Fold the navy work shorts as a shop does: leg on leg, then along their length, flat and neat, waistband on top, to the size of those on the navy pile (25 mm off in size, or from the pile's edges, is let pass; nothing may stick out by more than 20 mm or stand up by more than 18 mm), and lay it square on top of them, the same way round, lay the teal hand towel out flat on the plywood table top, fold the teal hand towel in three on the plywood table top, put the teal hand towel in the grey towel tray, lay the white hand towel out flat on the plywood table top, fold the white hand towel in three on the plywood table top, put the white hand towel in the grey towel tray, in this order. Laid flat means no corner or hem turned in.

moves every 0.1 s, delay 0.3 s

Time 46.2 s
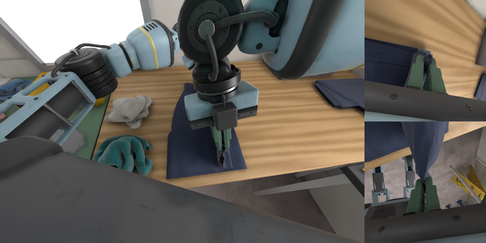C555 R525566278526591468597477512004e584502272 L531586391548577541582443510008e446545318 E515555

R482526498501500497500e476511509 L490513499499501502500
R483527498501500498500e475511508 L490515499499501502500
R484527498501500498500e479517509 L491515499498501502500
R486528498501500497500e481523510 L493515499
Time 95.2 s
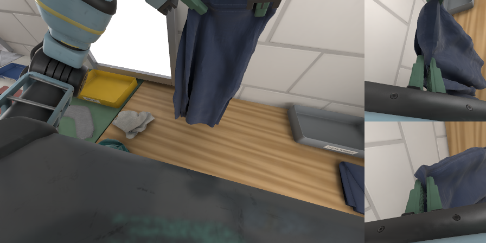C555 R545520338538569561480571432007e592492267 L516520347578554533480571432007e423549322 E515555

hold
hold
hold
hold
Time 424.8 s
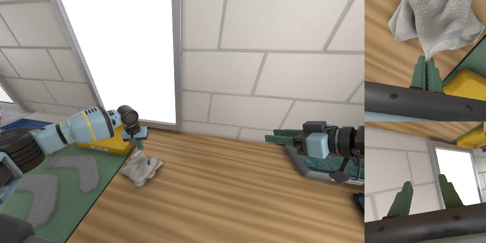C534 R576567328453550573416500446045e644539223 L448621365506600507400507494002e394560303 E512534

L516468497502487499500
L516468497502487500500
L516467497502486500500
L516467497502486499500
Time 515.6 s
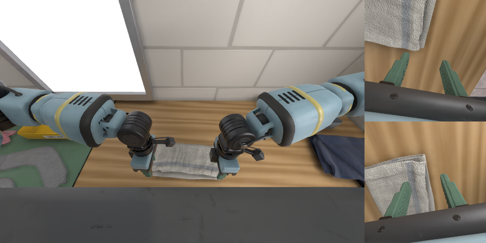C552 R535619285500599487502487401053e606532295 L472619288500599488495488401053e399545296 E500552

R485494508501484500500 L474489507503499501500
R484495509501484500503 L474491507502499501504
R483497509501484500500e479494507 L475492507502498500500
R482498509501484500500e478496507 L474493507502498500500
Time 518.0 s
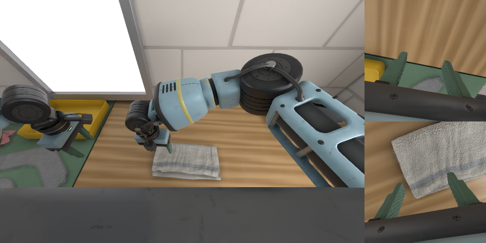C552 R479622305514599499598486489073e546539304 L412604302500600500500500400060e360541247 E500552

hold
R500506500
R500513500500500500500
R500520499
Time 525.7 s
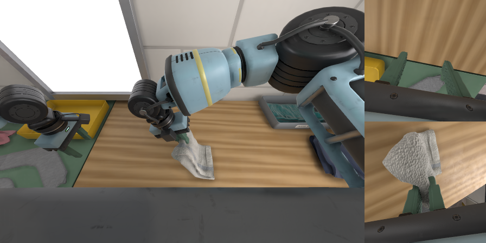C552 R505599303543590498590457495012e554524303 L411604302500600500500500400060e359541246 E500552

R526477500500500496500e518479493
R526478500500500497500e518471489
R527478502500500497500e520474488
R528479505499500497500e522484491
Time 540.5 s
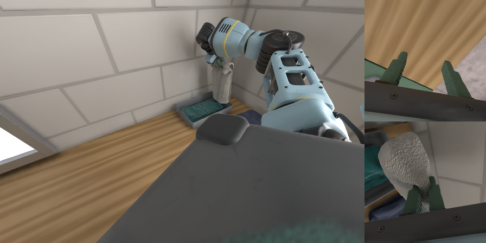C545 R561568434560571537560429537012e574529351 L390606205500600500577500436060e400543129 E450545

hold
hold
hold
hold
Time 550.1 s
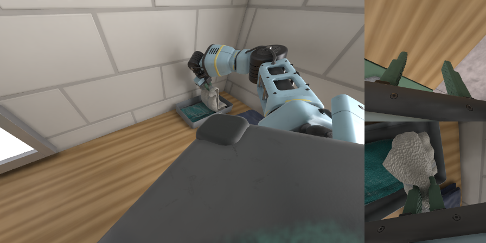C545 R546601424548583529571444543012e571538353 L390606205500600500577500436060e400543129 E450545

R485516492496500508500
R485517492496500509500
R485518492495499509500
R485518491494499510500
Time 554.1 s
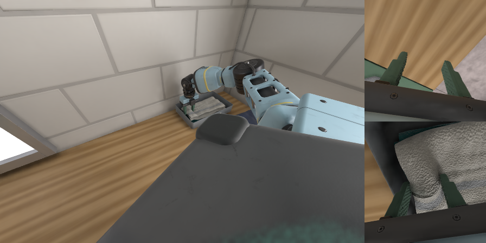C545 R513635406503600502585497552050e562549355 L390607205500600500577500436060e400543129 E450545

R495477496500503500507
R497475497500505500500
R498475497500505499500
R500475496501505498500
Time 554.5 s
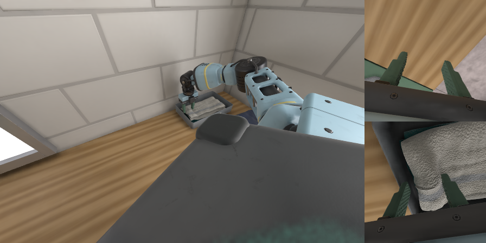C545 R512630405504600502586496551054e563547355 L390607205500600500577500436060e400543129 E450545

R501474496502505498504
R503474496502506497500
R503476495502506497500
R502481495501504498500e505490498
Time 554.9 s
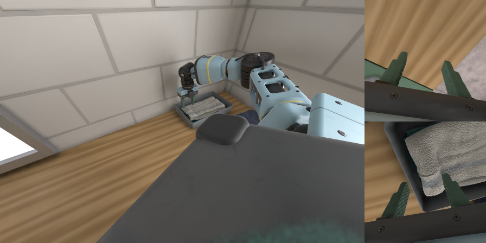C545 R512618404505600503590494544061e566544354 L390607205500600500577500436060e400543129 E450545

R502487497500502499500
R502493498500501499500
R501498499
hold
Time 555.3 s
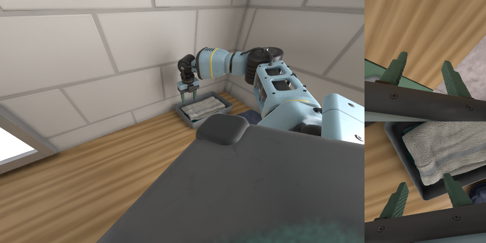C545 R513609402509599505592490538061e569540354 L390607205500600500577500436060e400543129 E450545

hold
R502506503500500501491
R505512505500499501474
R509518507499498501500
R511521509499497501479
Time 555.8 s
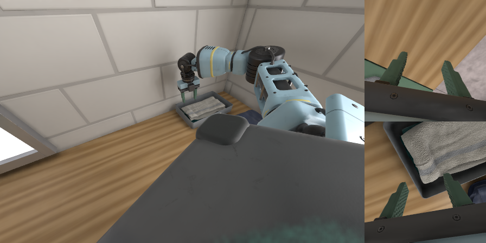C545 R513607402509599505592489537061e569539353 L390606205500600500577500436060e400543129 E450545

R512523510499497502500
R511522509500498502489
R509517508500498501500
R506512506
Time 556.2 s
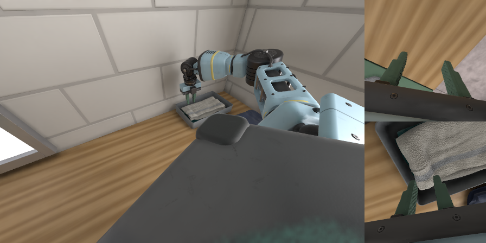C545 R516614405508600504591491539021e570542354 L390606205500600500577500436060e400543129 E450545

R502506503
R501502500
hold
hold
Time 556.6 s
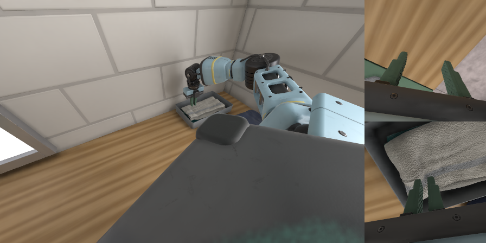C545 R520622408506600504590493542010e570544354 L390606205500600500577500436060e400543129 E450545

R500503500500499500500
R500506500499499501503
R499508500499499501500
R499510500500498500494
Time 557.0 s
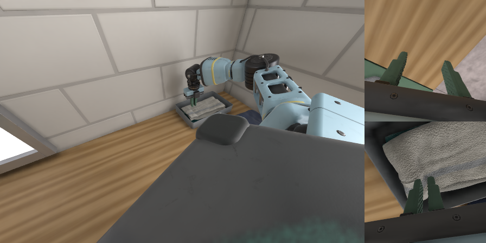C545 R521622408506600504590493542010e570545354 L390606205500600500577500436060e400543129 E450545

R499511500500498500500
R500511500499499501500
R499510500499499501500
R499511499
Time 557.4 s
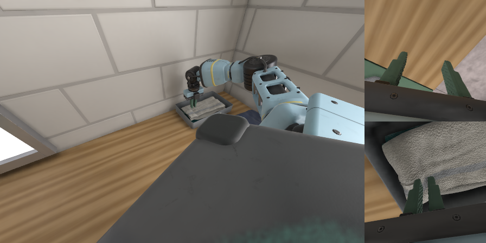C545 R520626408505600503590494544004e569546354 L390606205500600500577500436060e400543129 E450545

R497511498500499501500
R496511498
R495510497
R495508497499500501500
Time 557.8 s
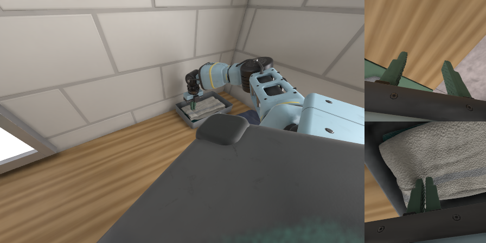C545 R520630408504600502589495546004e567548354 L390606205500600500577500436060e400543129 E450545

R494508496
R493507496
R491505494
R490502494
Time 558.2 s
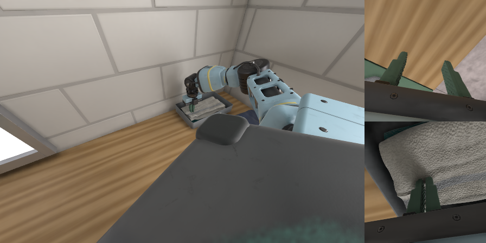C545 R518634407503600502589496546004e566549354 L390606205500600500577500436060e400543129 E450545

R490501494
R491500495
R493500496
R494500497e495497501
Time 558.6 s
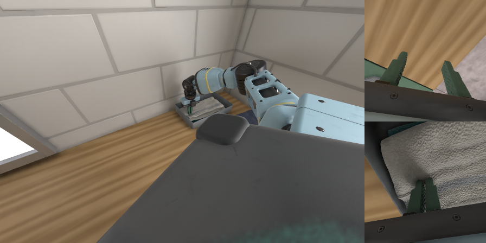C545 R514637404503600501589497546004e564550355 L390606205500600500577500436060e400543129 E450545

hold
R498500499
hold
hold
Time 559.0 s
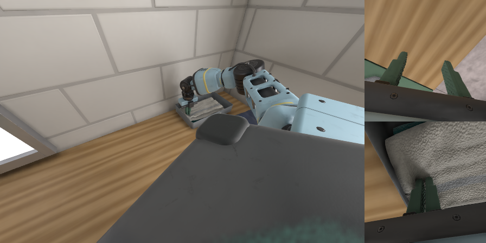C545 R512637403503600501589497546004e563550355 L390606205500600500577500436060e400543129 E450545

hold
R503499502500501500500
R506497503
R506492503
R504487502
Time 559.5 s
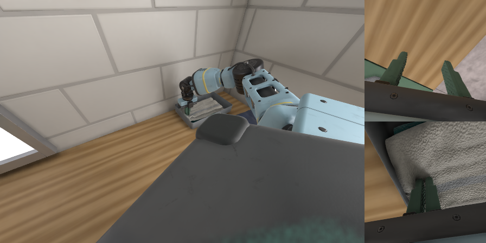C545 R511637402503600501589497546004e562549355 L390607205500600500577500436060e399543129 E450545

R502484501
R500483500
R498483498
R497484497
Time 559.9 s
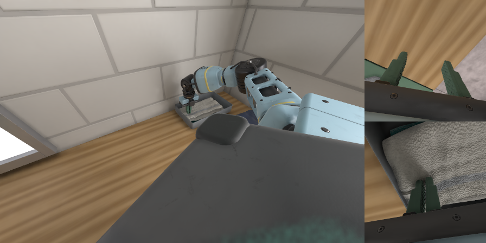C545 R513634403503600501589497546004e564548355 L390607205500600500577500436060e399543129 E450545

R497487497
R497491497
hold
hold
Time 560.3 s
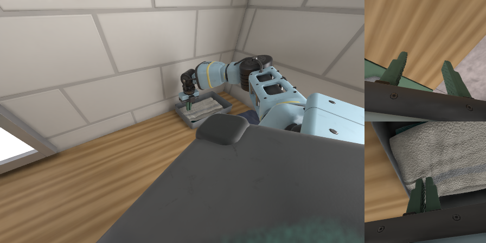C545 R512627403503600502589497546004e567546354 L390607205500600500577500436060e399543129 E450545

hold
hold
R498502499
R496504498
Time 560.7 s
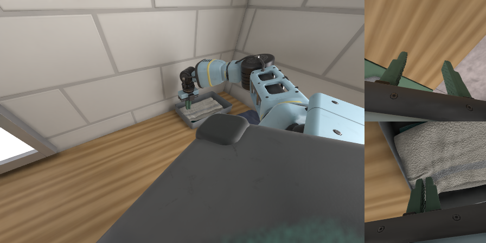C545 R512624402503600502589497545004e567545354 L390607205500600500577500436060e399543129 E450545

R495506498
R495508499501500499500
R495509499
R496509499
R498509499
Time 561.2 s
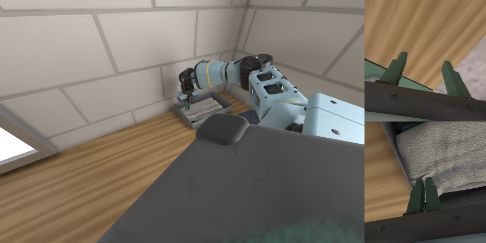C545 R510626402503600501589497546004e566546355 L390607205500600500577500436060e399543129 E450545

R500509500
R500509501
R501510501
R502510501
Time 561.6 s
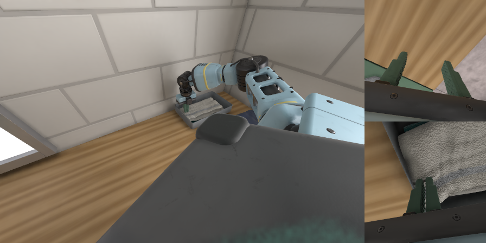C545 R509630401504600502589496545004e564547355 L390607205500600500577500436060e400543129 E450545

R503510502
R504509502
R505508503
R505505503
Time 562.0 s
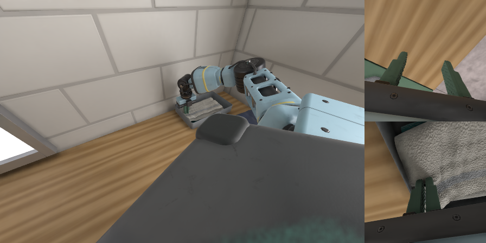C545 R509634401504600502589496546004e563549355 L390607205500600500577500436060e400543129 E450545

R504504502
hold
hold
hold
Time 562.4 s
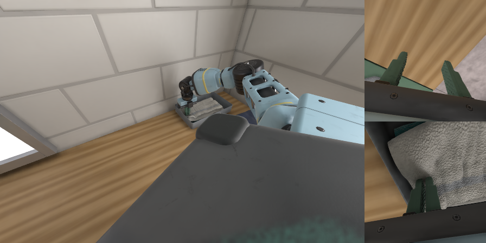C545 R511637403503600502589496546004e562550355 L390607205500600500577500436060e399543130 E450545

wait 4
R500495500
R500488501500499500504
R501481501500500500500e504489500
R501476500500501500514
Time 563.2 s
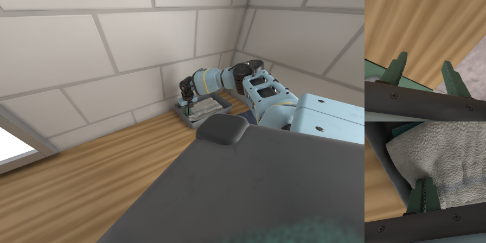C545 R511637403503600502589496546004e563550355 L390607205500600500577500436060e399543130 E450545

R500472498500502499500
R501472498501503498516
R501473498502503497500
R502473498501503498519
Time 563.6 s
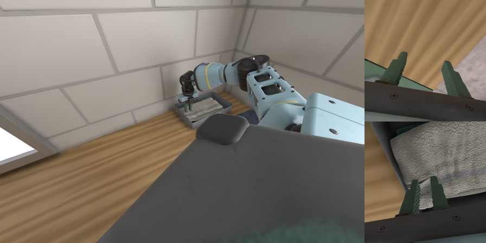C545 R512630403503600502589496545019e565546355 L390607205500600500577500436060e400543129 E450545

R501473497501504498500
R502475497501504498511
R501479497501503499500
R501486498501502499500
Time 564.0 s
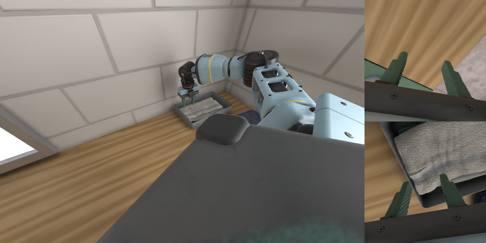C545 R512616402507600504591492541052e568542354 L390607205500600500577500436060e400543129 E450545

R501493499
hold
hold
hold
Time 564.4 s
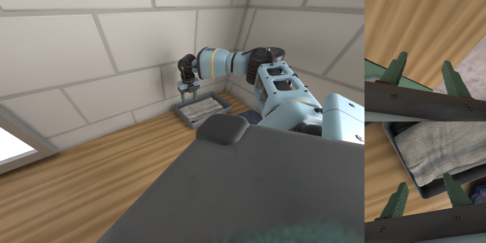C545 R513608401509599506592490537060e570540353 L390607205500600500577500436060e399543129 E450545

R502496494500504500503 L500500500500500500504
R505491487501508500510 L500500500500500500510
R508485480502512499500
R509482475503514499507 L500500500500500500507
R510483473503515499500 L500500500
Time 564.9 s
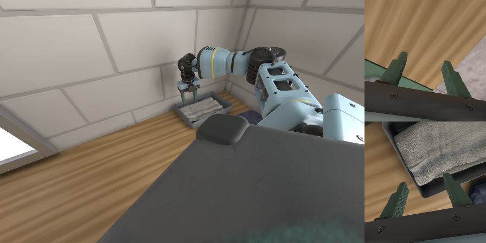C545 R513607400509599506593490535063e571540353 L390607205500600500577500436063e400543129 E450545

R511484473503516499507 L500500500500500500507
R512486475502516499500
R512488477502516499504 L500500500500500500504
R512490479503516499500
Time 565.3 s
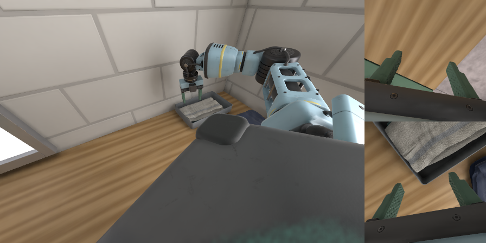C545 R517600390511599508598488515077e579539350 L390607205500600500577500436077e399543130 E450545

R513492479504516499503 L500500500500500500503
R513493479505516499500
R513493480505515499503 L500500500500500500504
R513493481505515499500 L500500500
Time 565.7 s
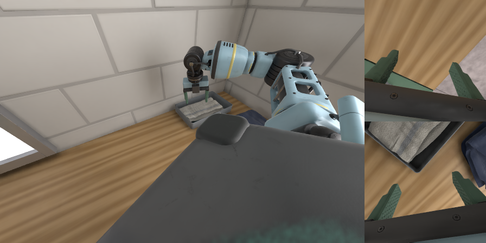C545 R522595380514599509599486491088e587540347 L390607205500600500577500436088e399543129 E450545

R513493481504516499504 L500500500500500500503
R513494481504516500500
R513495481505515500503 L500500500500500500504
R514495482505515499500
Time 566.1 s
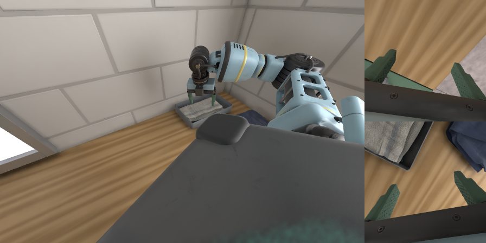C545 R528592371518597513594487468094e593542344 L390607205500600500577500436095e400543129 E450545

R513495483505515499504 L500500500500500500503
R513496484504515499500
R514497484504515499503 L500500500500500500503
R514498484505516500500
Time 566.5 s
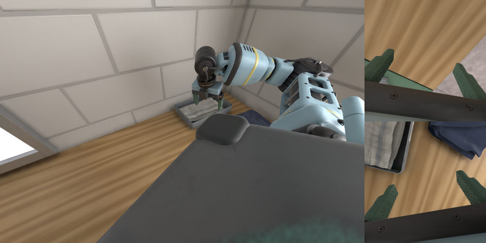C545 R533589363522596516584490446101e598545341 L390607205500600500577500436102e399543129 E450545

R513498485505515500500
R511499489503512499500
R508500493502508499500
R504500496
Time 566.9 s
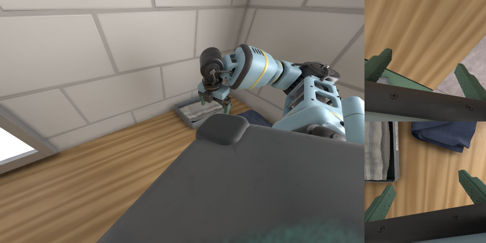C545 R539588356526595518569495428108e602546338 L390607205500600500577500436108e400543129 E450545

hold
R500500500500500500500
hold
hold
